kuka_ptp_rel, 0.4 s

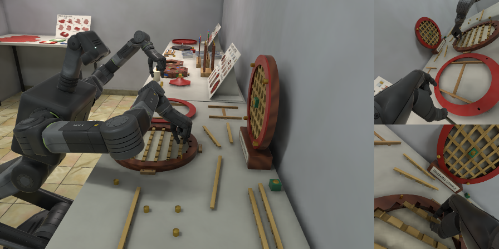R joints 124 23 -87 111 64 -93 87, 561 -25 36, 5 -3 -100, 100 -3 5, 2, tips 15 33 124, 16 55 126, 7 45 62, -10 43 56, -21 40 53. L joints 142 99 -77 98 120 -94 -30, 402 478 153, 13 -12 -98, -75 64 -18, 41, tips 15 -8 124, 15 -85 126, 6 -44 74, -10 -40 66, -21 -39 60. Torso joints 70. Base. Camera 593 -975 547, -1 91 -42, 100 3 4

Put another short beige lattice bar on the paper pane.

R: PTP_REL {A1 -0.24, A2 -0.01, A3 -0.14, A4 -0.70, A5 -0.31, A6 0.44, A7 -0.57}
R: GRIP(0.0)
